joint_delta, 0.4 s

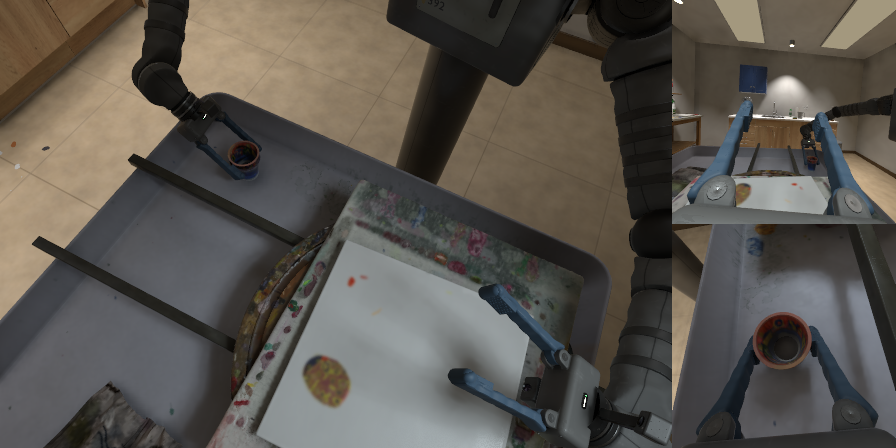R joints 70 64 -100 88 -69 72 -121, 451 -285 63, -16 66 -73, 97 24 0, 70. L joints 46 45 -30 60 -47 102 -124, 612 301 412, 10 -92 39, -98 -15 -9, 96. Camera 798 213 887, -37 -24 -90, -60 80 3

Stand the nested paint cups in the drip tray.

R497498501498499496502497 L500500500501500500500500
